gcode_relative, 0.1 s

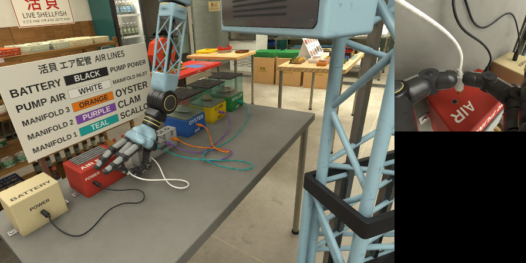R 420 498 50, -32 59 -74, -43 60 67, 5, tips 0 -16 155, 30 106 172, 0 12 159, -30 94 176. Base. Camera -368 440 517, 89 -22 -41, -28 -96 -8

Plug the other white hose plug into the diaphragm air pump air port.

G91 G1 X1.0 Y0.8 Z-0.5 A-0.1 B-0.1 C-0.2 S0.0
